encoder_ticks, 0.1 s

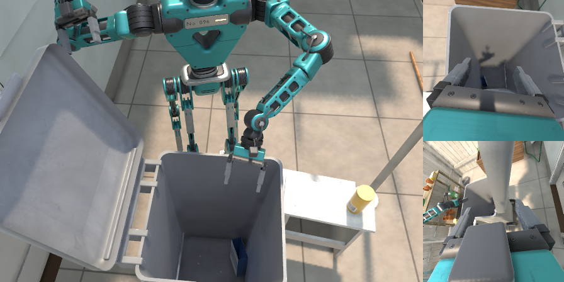R joints 144 116 -65 135 -68 101 -139, 231 -400 1254, 84 10 -53, -9 -94 -32, 94. L joints 98 19 -118 83 61 -35 -119, 623 24 948, 61 -30 -73, -44 -90 0, 93. Torso joints 216. Camera 1102 -142 1919, -56 8 -82, 17 99 -2
3682,3365,1308,3581,1276,3202,470,94,3166,2265,703,2993,2744,1645,693,93,216

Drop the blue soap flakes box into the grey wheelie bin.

3682,3365,1308,3581,1276,3202,470,94,3168,2267,704,2996,2745,1643,693,94,216
